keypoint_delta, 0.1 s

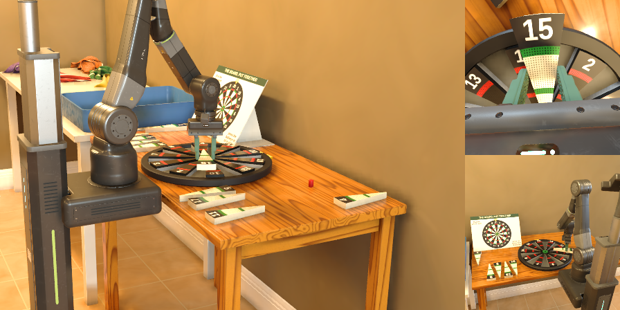R -78 608 2107, 0 100 0, -100 0 -10, 40. Base. Camera 700, 1 28 96, 100 -2 0

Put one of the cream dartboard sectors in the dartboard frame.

R487506530491500492510500509 B500500500
